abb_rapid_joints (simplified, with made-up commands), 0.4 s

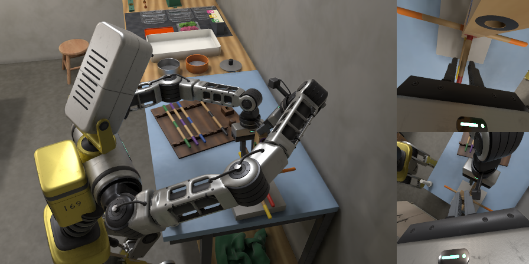R joints 119 28 -105 56 145 -101 -82, 496 -130 318, -24 48 -84, 89 45 1, 8. L joints 91 1 -81 56 95 -90 -47, 514 -57 134, -6 -20 -98, -98 22 1, 26. Torso joints 301. Base. Camera -23 -724 1005, 34 66 -68, 89 -45 0
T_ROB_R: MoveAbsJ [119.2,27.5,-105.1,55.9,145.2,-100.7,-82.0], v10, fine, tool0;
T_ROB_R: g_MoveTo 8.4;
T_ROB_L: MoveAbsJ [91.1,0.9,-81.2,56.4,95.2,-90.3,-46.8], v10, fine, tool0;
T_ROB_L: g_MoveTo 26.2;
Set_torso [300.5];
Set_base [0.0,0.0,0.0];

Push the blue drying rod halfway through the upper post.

T_ROB_R: MoveAbsJ [118.7,27.6,-105.5,56.5,144.7,-100.1,-82.2], v20, fine, tool0;
T_ROB_R: g_MoveTo 0.0;
T_ROB_L: MoveAbsJ [91.7,0.8,-80.8,56.0,95.4,-91.0,-46.9], v20, fine, tool0;
